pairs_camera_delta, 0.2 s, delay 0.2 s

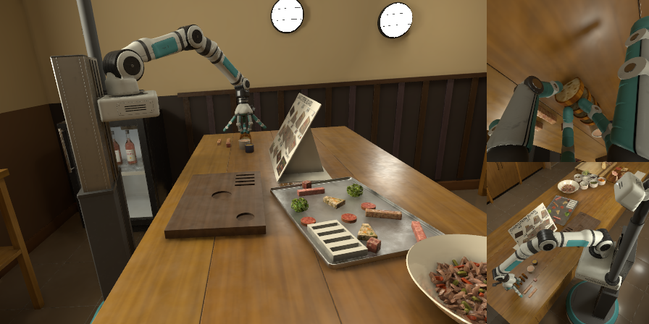R 9 -170 1689, 7 99 11, 0 11 -99, 37, tips 0 -27 147, 113 -36 129, 15 22 147, -15 22 147, -113 -37 129. Base. Camera 402, -7 -95 -30

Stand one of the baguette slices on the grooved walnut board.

position x=+0 y=+3 z=+1 rotation rx=+0.1 ry=+0.0 rz=+0.0 grip=-18 thumb thumb_x=+0 thumb_y=+10 thumb_z=+0 index index_x=+0 index_y=+0 index_z=+0 middle middle_x=-5 middle_y=-8 middle_z=+0 ring ring_x=+6 ring_y=-8 ring_z=+0 little little_x=+0 little_y=+1 little_z=+1 | base forward=+0 left=+0 turn_left=+0.0
